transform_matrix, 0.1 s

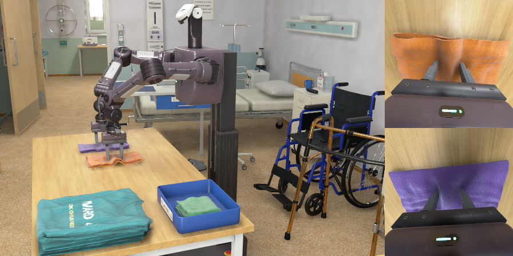R 519 -113 859, 0 0 -100, -100 2 0, 51. L 499 111 859, 0 0 -100, 100 -3 0, 51. Base. Camera 812 2008 1530, -34 -90 -27, -94 35 0
right matrix: -0.023 -1.000 0.003 0.519 -1.000 0.023 -0.002 -0.113 0.002 -0.003 -1.000 0.859; gripper: 0.051
left matrix: 0.026 1.000 0.001 0.499 1.000 -0.026 0.004 0.111 0.004 0.001 -1.000 0.859; gripper: 0.051
base: 0.000 0.000 0.000

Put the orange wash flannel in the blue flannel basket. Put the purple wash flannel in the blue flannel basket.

right matrix: -0.024 -1.000 0.001 0.518 -1.000 0.024 0.000 -0.114 0.000 -0.001 -1.000 0.856; gripper: 0.041
left matrix: 0.026 1.000 0.000 0.499 1.000 -0.026 0.004 0.112 0.004 0.000 -1.000 0.856; gripper: 0.041
